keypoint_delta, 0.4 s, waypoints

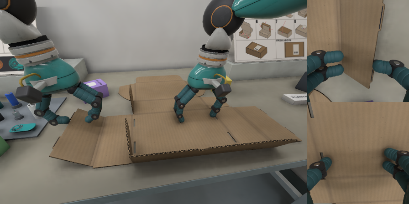R 126 235 297, -2 100 1, -99 -2 -15, 82, tips 0 -51 146, 12 49 146, -12 48 146. L -176 210 239, 15 99 3, -98 15 -12, 40, tips 0 29 128, 12 -28 131, -12 -28 131. Base. Head 0 33. Camera 253, 0 55 84, 100 0 0

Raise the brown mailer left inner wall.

R498510498492498497521502499t500505500i500499501m500501501 L534486505493495497465508494t500492500i500500499m500500500 B500500500
